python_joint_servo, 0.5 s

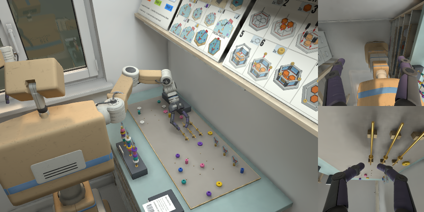R joints 97 28 99 84 61 40 -119, 81 -657 65, -61 1 -79, -1 -100 0, 31, tips 0 -24 146, 0 23 146. L joints 157 -8 -143 77 -36 75 -89, 398 98 320, 0 0 -100, 0 -100 0, 126, tips 0 75 146, 0 -74 147. Torso joints 474. Base. Camera -953 -87 1001, 77 -32 -56, -42 -91 -5
right.servo_j([1.693, 0.492, 1.729, 1.468, 1.073, 0.702, -2.074])
right.gripper.move(0.031)
right.move_thumb(0.000, -0.024, 0.146)
right.move_index(0.000, 0.023, 0.146)
left.servo_j([2.737, -0.141, -2.499, 1.347, -0.637, 1.316, -1.552])
left.gripper.move(0.126)
left.move_thumb(0.000, 0.075, 0.146)
left.move_index(0.000, -0.074, 0.147)
torso.move(0.474)
base.move(0.000, 0.000, 0.000)

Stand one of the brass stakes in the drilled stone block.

right.servo_j([1.676, 0.498, 1.749, 1.456, 1.066, 0.695, -2.063])
right.move_index(0.000, 0.024, 0.147)
base.move(0.000, 0.000, 0.001)
